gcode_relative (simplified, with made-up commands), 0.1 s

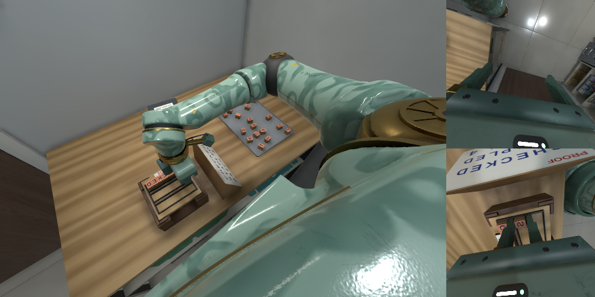R 367 -100 96, 0 0 -100, -100 8 0, 26. L 334 462 348, 0 0 -100, 0 100 0, 110. Base. Head -40 56. Camera 129 -46 559, 43 -36 -83, -65 -76 0

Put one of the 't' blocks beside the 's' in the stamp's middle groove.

T1 G91 G1 X-0.4 Y-2.8 Z10.4 A-0.1 B0.0 C0.3 S25.8
